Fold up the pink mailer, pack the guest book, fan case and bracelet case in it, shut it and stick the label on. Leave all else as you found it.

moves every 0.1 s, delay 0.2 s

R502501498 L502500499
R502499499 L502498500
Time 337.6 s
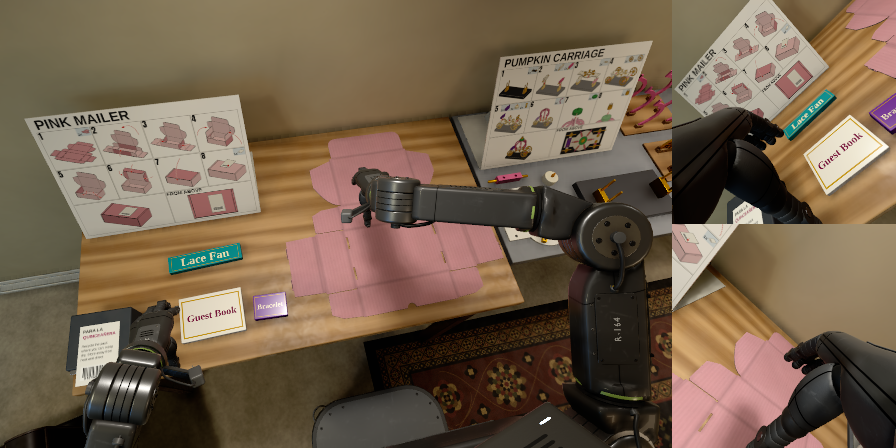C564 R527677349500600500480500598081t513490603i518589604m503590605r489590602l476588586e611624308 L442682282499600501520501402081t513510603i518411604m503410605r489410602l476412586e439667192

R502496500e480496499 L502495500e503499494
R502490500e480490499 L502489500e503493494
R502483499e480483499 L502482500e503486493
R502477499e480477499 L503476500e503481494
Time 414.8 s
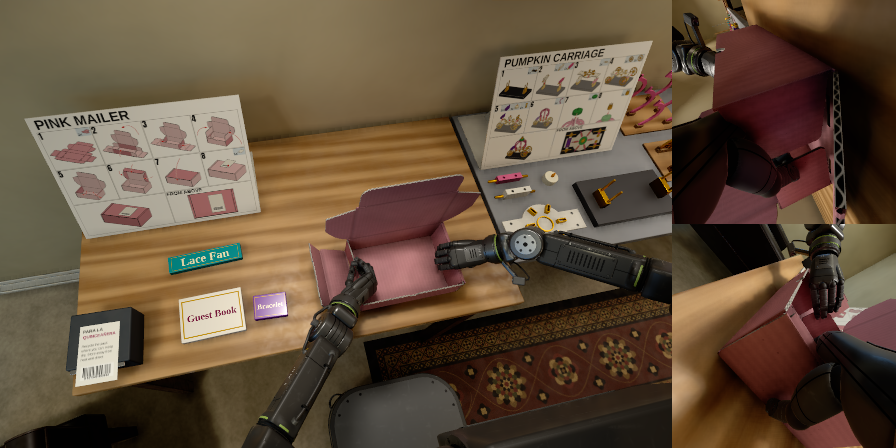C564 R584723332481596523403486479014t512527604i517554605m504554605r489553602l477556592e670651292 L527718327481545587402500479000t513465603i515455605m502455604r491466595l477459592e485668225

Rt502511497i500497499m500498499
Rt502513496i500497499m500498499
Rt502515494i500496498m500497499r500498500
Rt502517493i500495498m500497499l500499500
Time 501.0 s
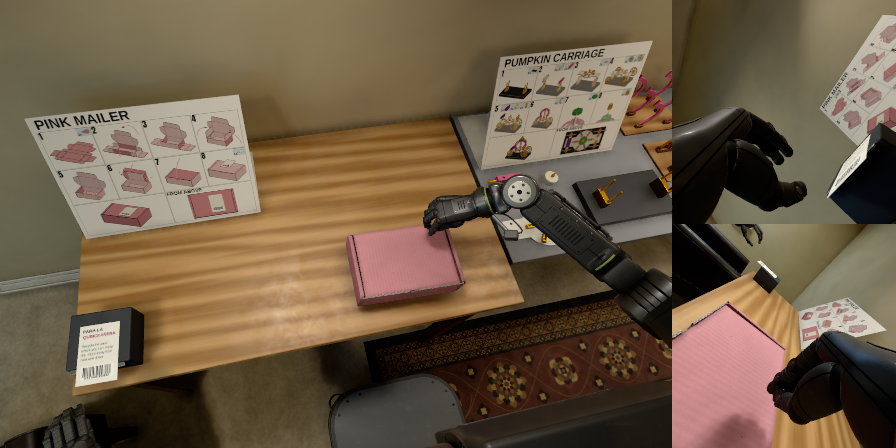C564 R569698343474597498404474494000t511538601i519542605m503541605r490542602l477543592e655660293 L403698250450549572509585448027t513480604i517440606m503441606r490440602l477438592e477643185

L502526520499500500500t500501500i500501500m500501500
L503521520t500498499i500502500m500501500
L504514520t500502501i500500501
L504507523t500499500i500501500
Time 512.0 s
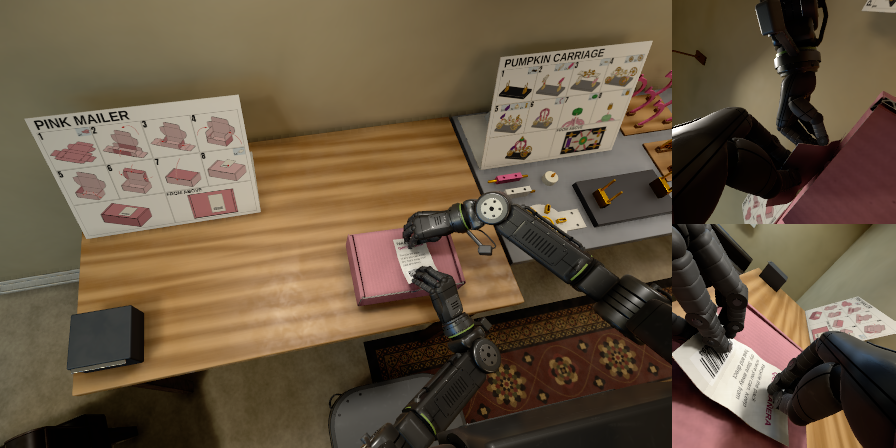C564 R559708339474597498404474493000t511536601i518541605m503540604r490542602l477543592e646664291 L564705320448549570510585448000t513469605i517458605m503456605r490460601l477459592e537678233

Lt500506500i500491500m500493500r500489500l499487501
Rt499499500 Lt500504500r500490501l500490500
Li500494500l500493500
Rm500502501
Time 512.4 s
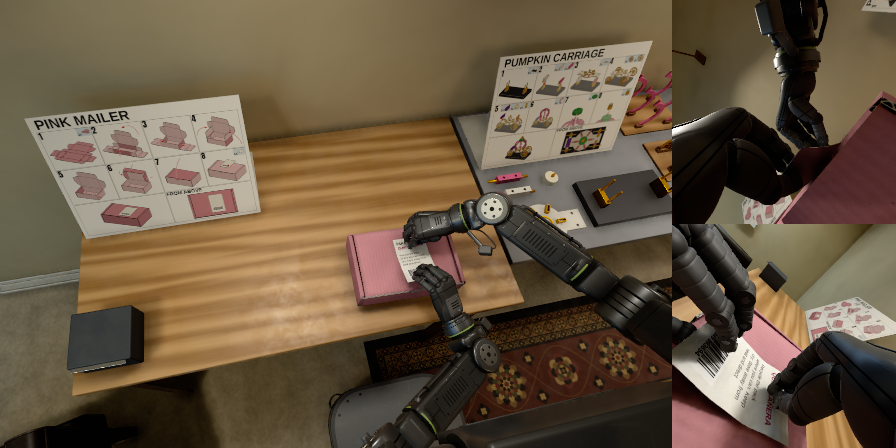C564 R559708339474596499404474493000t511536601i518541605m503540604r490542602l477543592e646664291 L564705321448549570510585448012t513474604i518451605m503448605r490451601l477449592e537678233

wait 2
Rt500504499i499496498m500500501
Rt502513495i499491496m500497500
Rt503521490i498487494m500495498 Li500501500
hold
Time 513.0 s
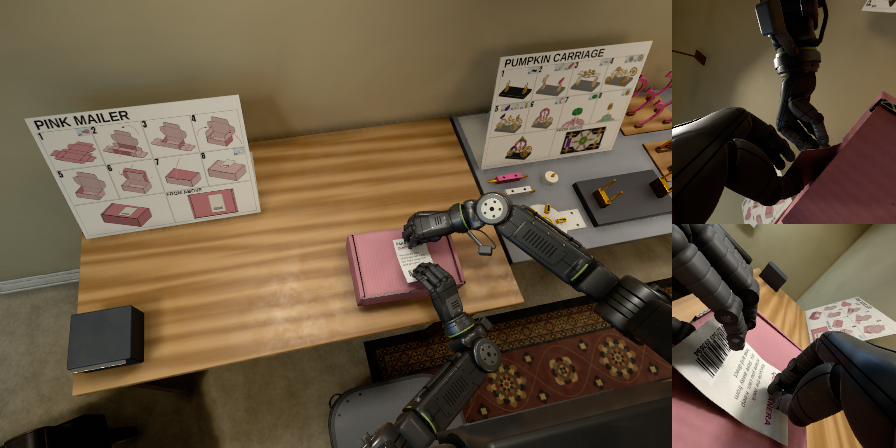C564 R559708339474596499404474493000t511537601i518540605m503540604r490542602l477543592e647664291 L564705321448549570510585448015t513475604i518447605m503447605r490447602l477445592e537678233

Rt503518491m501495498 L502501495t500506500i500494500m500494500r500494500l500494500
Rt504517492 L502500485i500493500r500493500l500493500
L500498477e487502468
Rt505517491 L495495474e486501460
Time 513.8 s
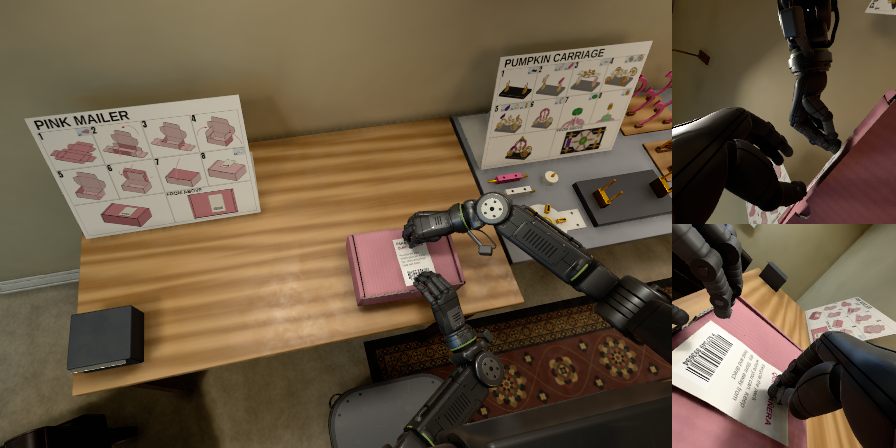C564 R559708339474596499404474493000t510542601i517539604m502541604r490542602l477543592e647664291 L563704314449549570510585448027t513480604i518441605m503441605r490440602l477438592e536678223

R504493483t500497500 L459479485
R505498476i501500500 L453477491
R505501474 L447476496
R505504476 L443475499
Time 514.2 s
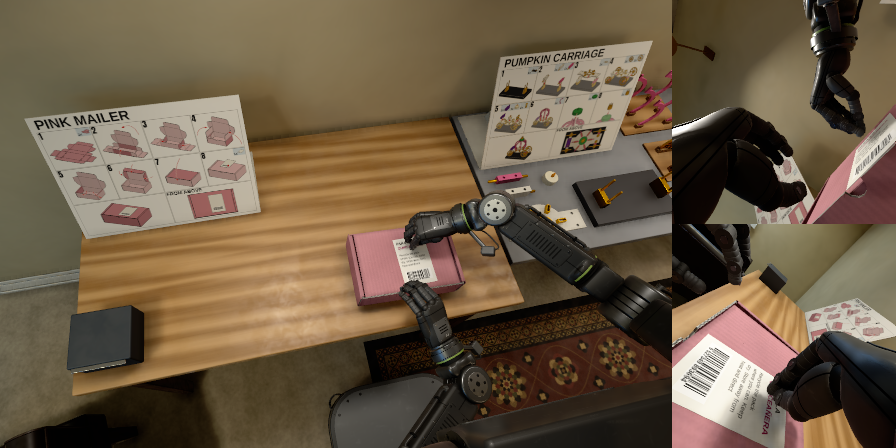C564 R560705337474597498404474493000t511539601i519541605m503541605r490542602l477543592e649664290 L552698306449550570510584447027t513481604i518441605m503441605r490440602l477438592e530677211

R504509482 L451478500e450489483
R503515489 L468486500
R502515494 L486494500
R502511498i500501500
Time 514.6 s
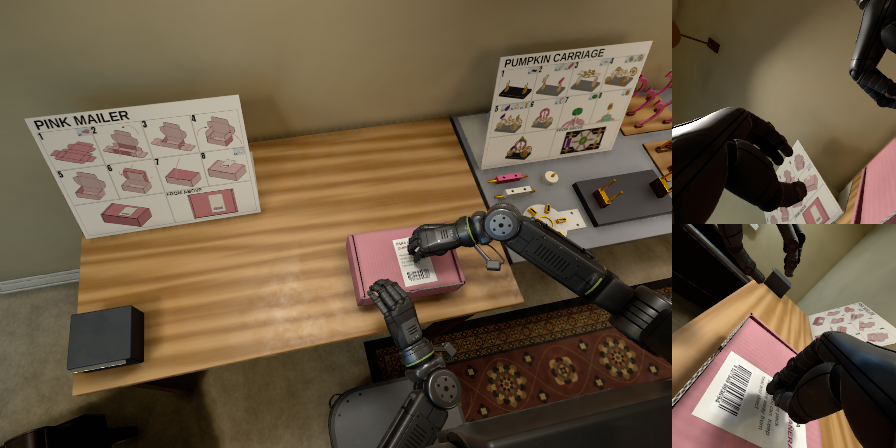C564 R561706329474597499404474493000t511538601i520541605m503541605r490542602l477543592e653665286 L535690305449550570510584447027t513481604i518441605m503441605r490440602l477438592e517675204

R502503499
R503496498
R503492496
R503491492
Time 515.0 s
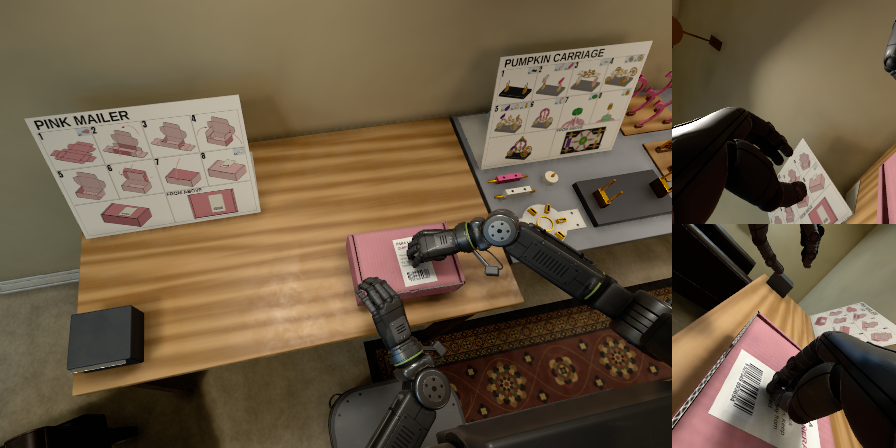C564 R561709328474596499404474493000t511538601i520541605m503541605r490542602l477543592e653666285 L531688305448549570510585448027t513481604i518441605m503441605r490440602l477438592e514674203

R503493486
R504497480
R504501478
R505505479i500499500
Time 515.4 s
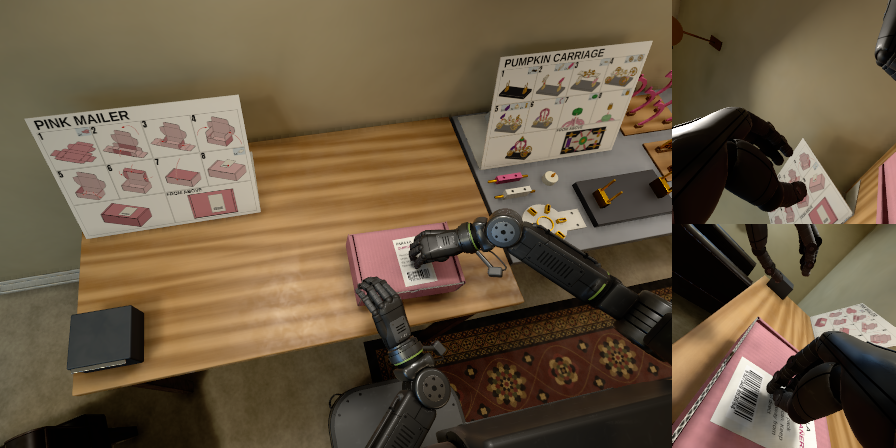C564 R562706326474597498404474493000t511538601i520541605m503541605r490542602l477543592e655665284 L531688305448549570510585448027t513481604i518441605m503441605r490440602l477438592e514674203

R503509484
R503514490i499499500
R502515495
R502512498
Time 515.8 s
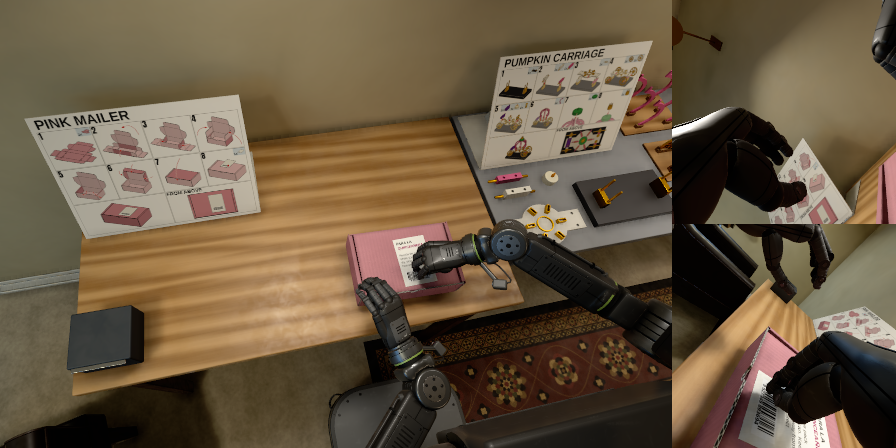C564 R562706320474597499404474493000t511538601i520541605m503541605r490542602l477543592e659666280 L531688305448549570510585448027t513481604i518441605m503441605r490440602l477438592e514674203

R502498499t499496501i500501500m500502501r500503500l500502500
R503481499t499487502i501509502m499511502r500507500l499508501
R504469501t499478502i501520502m499517502r500516501l499516501
R507465503t500478501i501522502m500517500r500518500l500517500
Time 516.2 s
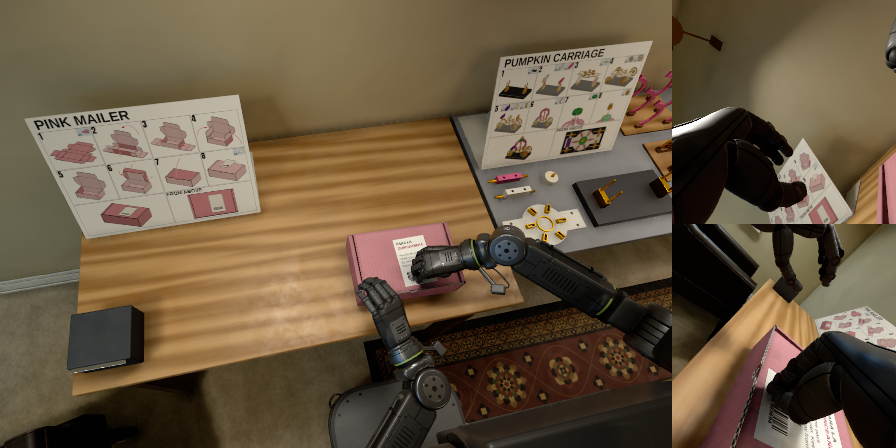C564 R563709319474597499404474493000t511537601i519541605m503541605r490542602l477544592e658666279 L531688305448549570510585448027t513481604i518441605m503441605r490440602l477438592e514674203

R513470507i499517499m501512499r500512499
R520475511t501494500m501509499r500508499l501507499 L501501499
R530477517t501498501r500505500l501505499
R540476523t501500501i499501499
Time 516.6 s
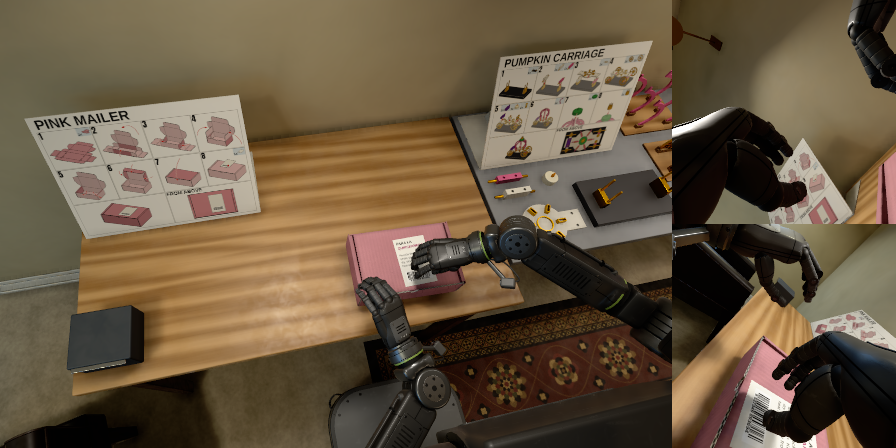C564 R564699320474597499404474493034t510515603i520562607m503560606r490560602l476562593e661664281 L531688305448549570510585448027t513481604i518441605m503441605r490440602l477438592e514674203

R548474529
R553473532
R546478527t501501501i499500500m500499500
R531486518
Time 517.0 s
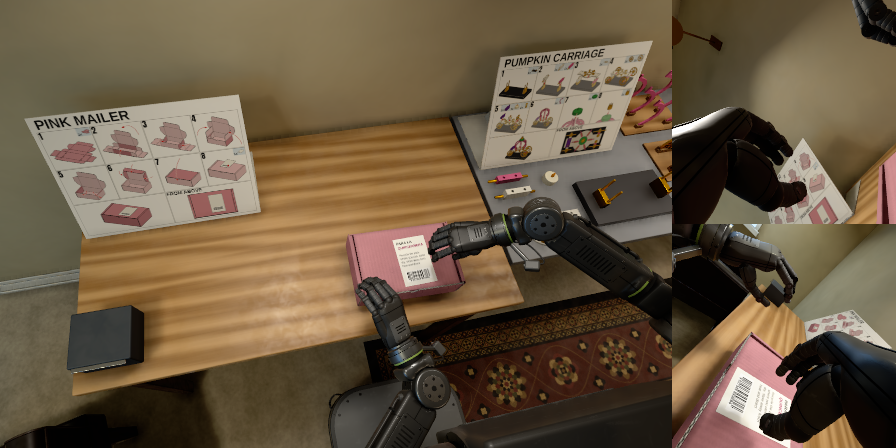C564 R574691326474597499404474493040t511513604i518565606m503565605r490565602l477566592e668658284 L531688305448549570510585448027t513481604i518441605m503441605r490440602l477438592e514674203

R515494508
hold
hold
hold
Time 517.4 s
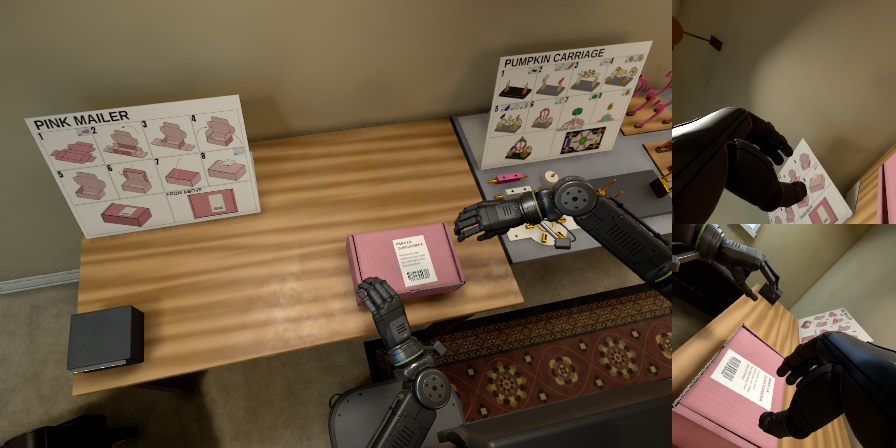C564 R585685334474597498404474493038t512514605i518565606m503564605r490565602l477567592e673654285 L531688305448549570510585448027t513481604i518441605m503441605r490440602l477438592e514674203

hold
hold
hold
hold
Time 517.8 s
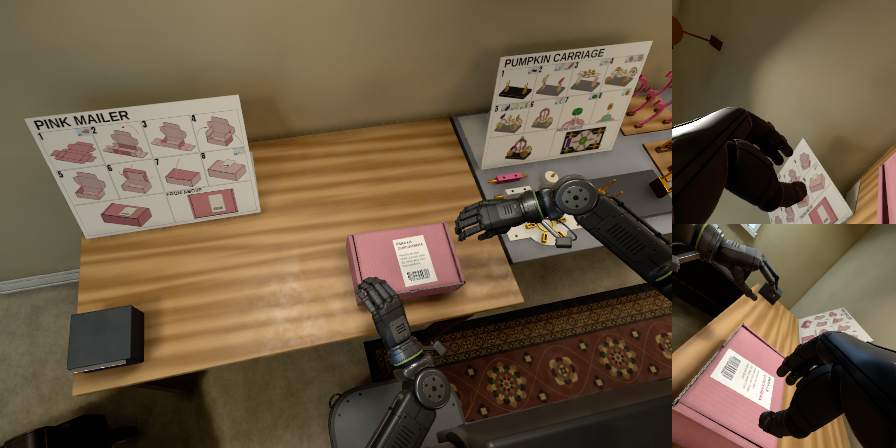C564 R586684334474597498404474493038t512514605i517565606m503564605r490565602l477567592e673653285 L531688305448549570510585448027t513481604i518441605m503441605r490440602l477438592e514674203

hold
hold
hold
hold
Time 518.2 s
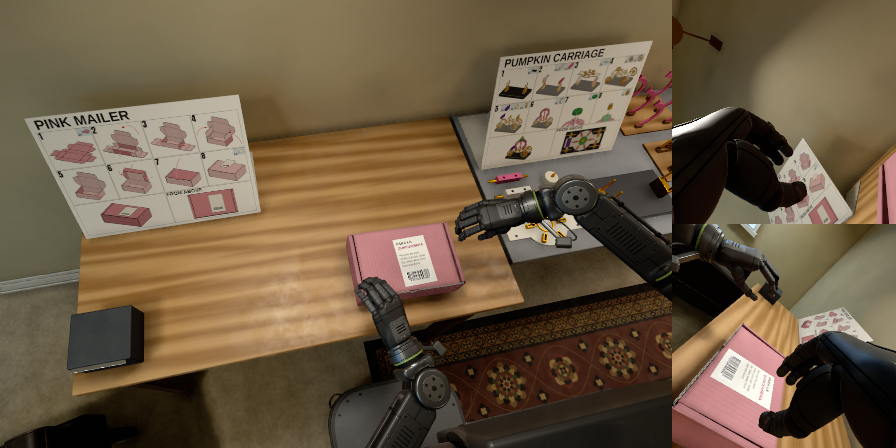C564 R585685334474597498404474493038t512514605i517565606m503564605r490565602l477567592e673653285 L531688305448549570510585448027t513481604i518441605m503441605r490440602l477438592e514674203

done
